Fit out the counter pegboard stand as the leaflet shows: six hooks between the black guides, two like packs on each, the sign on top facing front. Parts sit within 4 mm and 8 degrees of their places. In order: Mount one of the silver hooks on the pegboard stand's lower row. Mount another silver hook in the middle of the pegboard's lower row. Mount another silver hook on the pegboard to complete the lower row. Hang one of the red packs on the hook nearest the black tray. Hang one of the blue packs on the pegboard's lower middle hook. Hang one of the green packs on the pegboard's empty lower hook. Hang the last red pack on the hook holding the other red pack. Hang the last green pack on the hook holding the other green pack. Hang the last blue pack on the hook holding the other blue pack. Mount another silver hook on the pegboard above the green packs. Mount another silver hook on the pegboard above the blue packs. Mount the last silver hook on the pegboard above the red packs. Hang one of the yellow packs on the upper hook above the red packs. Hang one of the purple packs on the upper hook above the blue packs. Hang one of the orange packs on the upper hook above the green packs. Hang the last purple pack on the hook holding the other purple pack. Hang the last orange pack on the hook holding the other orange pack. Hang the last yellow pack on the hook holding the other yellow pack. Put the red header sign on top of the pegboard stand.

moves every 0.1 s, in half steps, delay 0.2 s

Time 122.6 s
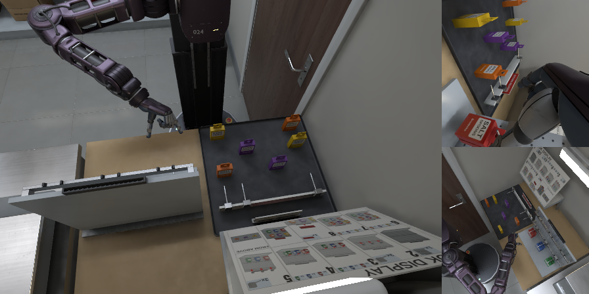C563 R462670349511573433599500516060t513490603i513589604m505537563r492534555l482533550e382623411

R504460499e500462500
R502462502e500462502
R502464502e498462502
R502470502e500464500
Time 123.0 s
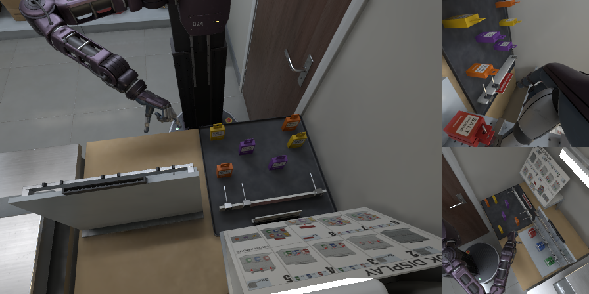C563 R462662349511573433599500516060t513490603i513589604m505537563r492534555l482533550e383616411

Re500474500
hold
R502500502
hold
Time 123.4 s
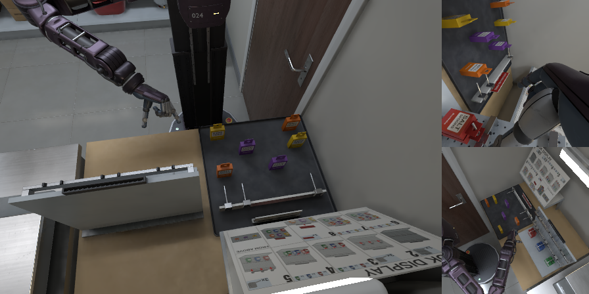C563 R462657349511573433599500516061t513490603i513589604m505537563r492534555l482533550e383610411

hold
hold
B502500500
B511501500
B524503500
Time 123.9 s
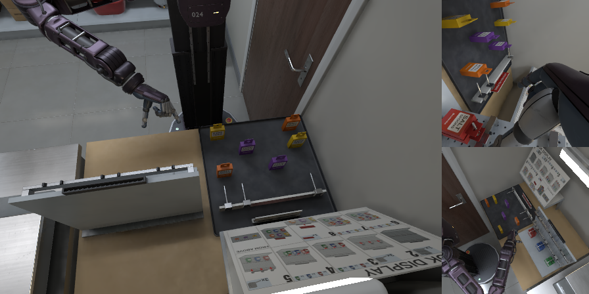C563 R462657349511573433599500516061t513490603i513589604m505537563r492534555l482533550e383610411

B534505500
B535505500
B525503500
hold
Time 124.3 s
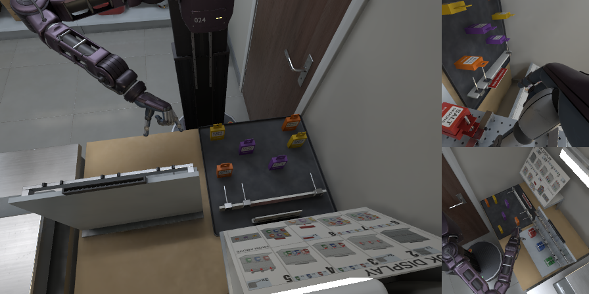C563 R466657336511574433599500516061t513490603i513589604m505537563r492534555l482533550e387610399

hold
hold
hold
hold
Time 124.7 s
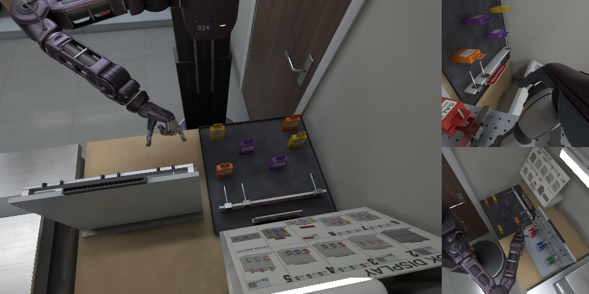C563 R466656336511573433599499516061t513490603i513589604m505537563r492534555l482533550e387610397

hold
hold
hold
hold
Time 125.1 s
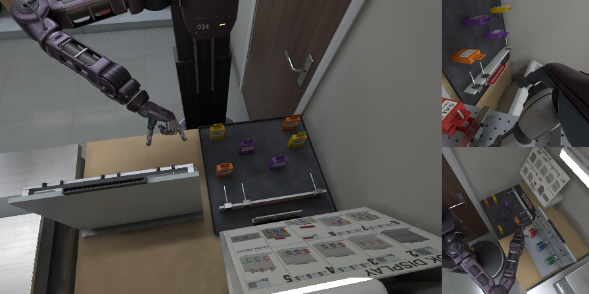C563 R467657334511574433599500516061t513490603i513589604m505537563r492534555l482533550e387610397

hold
hold
hold
hold
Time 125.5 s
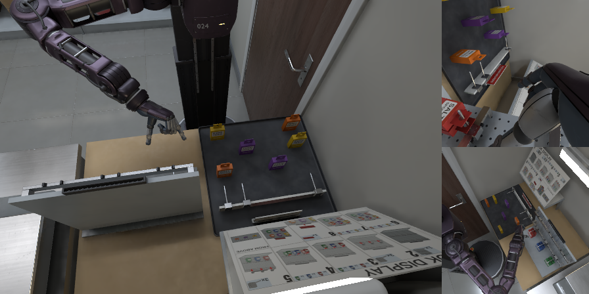C563 R467657335511573433599500516061t513490603i513589604m505537563r492534555l482533550e387610397

R518508499t500508500i499491499
R538518495t500513497i499483491
R563532487t500515490i500484489
R582540482t500513487i501489488
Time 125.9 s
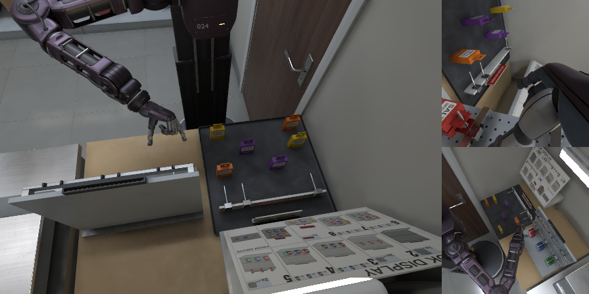C563 R468658335511573433599500516054t513494604i513583604m505537563r492534555l482533550e388610396

R594548482498500500500t500510490i501491494
R598550482t500510495i500497498
R600550481t500504498i500495500
R600548481t500502499i500499500
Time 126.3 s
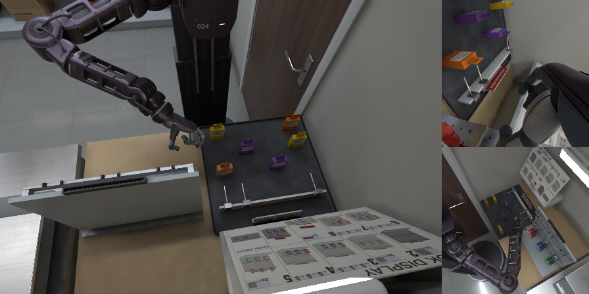C563 R486668330511573433599500516027t513512591i513565592m505537563r492534555l482533550e400617379

R597548474498500500500t500502499i500496499m500500499l500500499
R592544464496500501500t500502500i500499500l500499500
R571536447t500503500i501496499
R547530437t500501500i500500501
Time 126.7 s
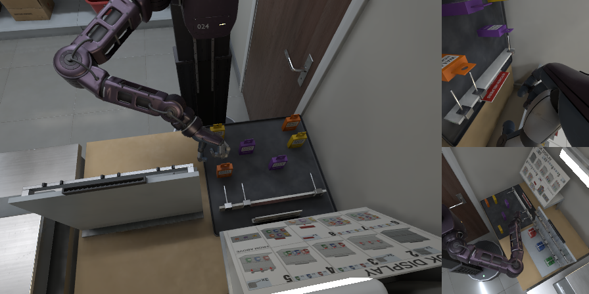C563 R505677325511573432599500516022t513515590i514563591m505537562r492534555l482533550e417628368

R523548436t500503499i500496499l500500499
R513572448t501500500i500501500m500500501l500501500
R507588463
R504590475
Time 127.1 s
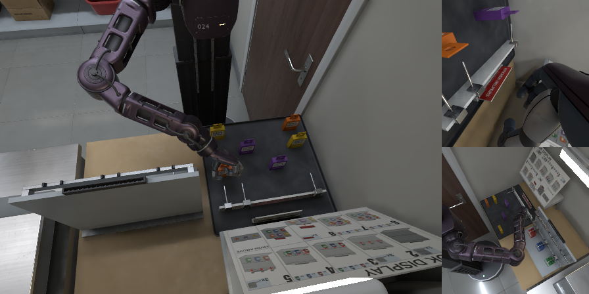C563 R512685314511573432599500516019t513517590i514560591m505537562r492534555l482532550e426629364

R502574484t500499500
R501552490
R501526496
hold
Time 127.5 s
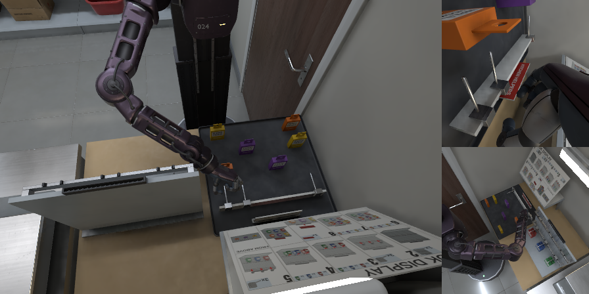C563 R512702308511572432599500516020t514516590i514562591m505537563r492534555l482533550e435638363

hold
hold
hold
R502512488
R502524475
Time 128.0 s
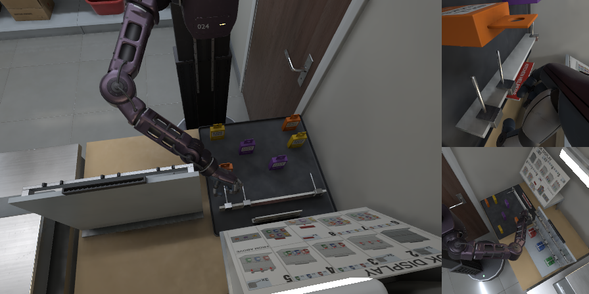C563 R512703308511572432599500516021t514516590i514562591m505537563r492534555l482533550e435639364

R504528471498500498500
R504526475
R503522481
R504516485
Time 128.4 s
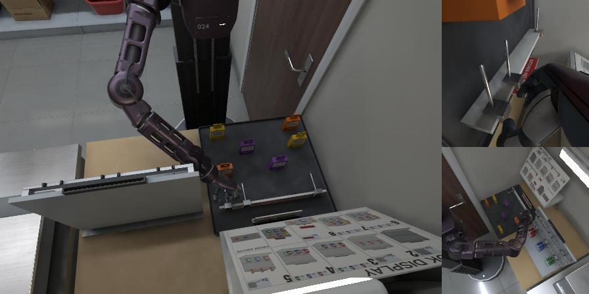C563 R513708304511572431599500516021t514516590i514562591m505537563r492534555l482533550e440639362

R503508492
hold
hold
Rt500505500i500495500
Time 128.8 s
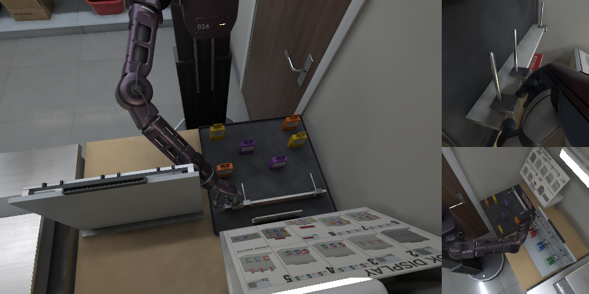C563 R513711301511572431599500516020t514516590i514562591m505537563r492534555l482533550e446638361

hold
hold
Rt501502500i501496500
Rt501502500i501496500
Ri501496500
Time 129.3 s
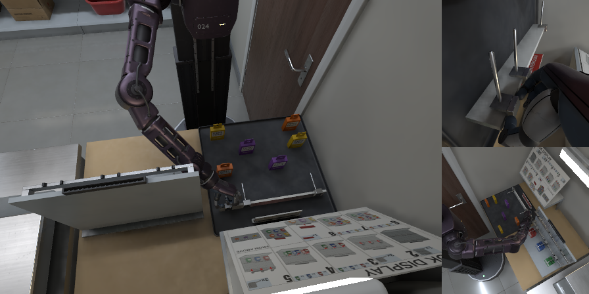C563 R513711301511572431599500516014t514521590i514558591m505537563r492534555l482533550e446638361

Rt500499500i499500500
Rt500503499i500496498m500500498l501500499
Rt500508497i501491496m500500497r500500497l501500498
Rt501512496i502488495
Rt501507498i501493497m500500497l500500498
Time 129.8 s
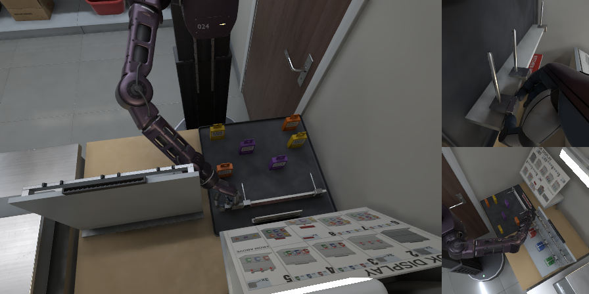C563 R513711301511572431599500516012t514522590i515555591m505537562r492534555l482533550e446638361

Rt501505499i501494499m500500497r499500498l500500498
Rr499500498
Ri501494498m500500497r500500498l500500498
Rt501506498i501493497r500500498
Rt501508497i501492496m500500498r500500498l500500498
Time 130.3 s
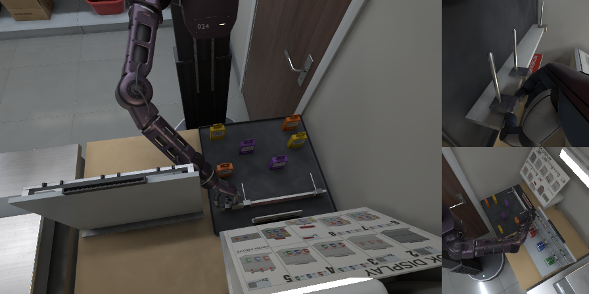C563 R513711301511572431599500516011t514522591i515555592m505537556r492534551l482533546e446638361

R502494502t501510496i502490495m500500498r500500498
R502482502t501511495i502489494m500500498r500501498l500501498
R502464500t501510496i502490495
R500450502t500506498i501494497m500501498
R499436508t500505498r500501499l500501499
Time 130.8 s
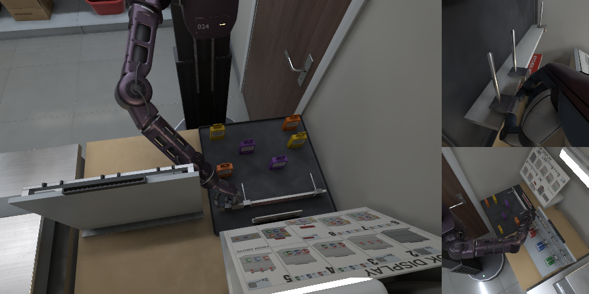C563 R513709301511572431599500516011t514523591i514555592m505537554r492534548l482534544e444636360

R498422516
R496410527
R493400537502500502500r499501499
R492390544t500507497i501492497
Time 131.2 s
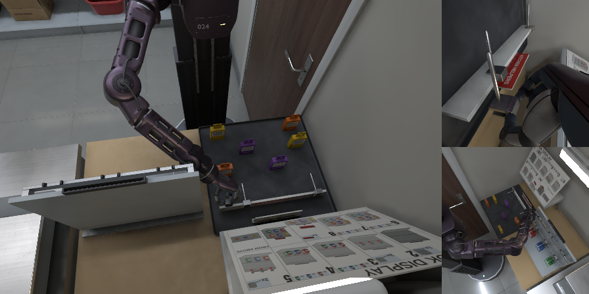C563 R513696302511572431599500516011t514523591i514555592m505538552r492535547l482535543e436629360

R490386542t501508496i502491496
R487386538t501510496i502490495
R485386533t501511495i502489494e461416510
R485386533502500500500t501512495i502487494
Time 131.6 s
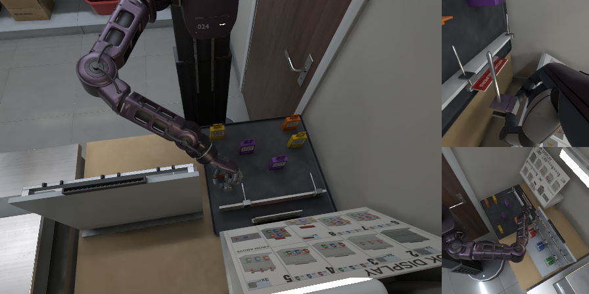C563 R511674310511572431599500516011t514523590i515555592m505538552r491536547l481535543e426617361

R485386533
R478388529502500502500
R463392526
R441410515502500502500
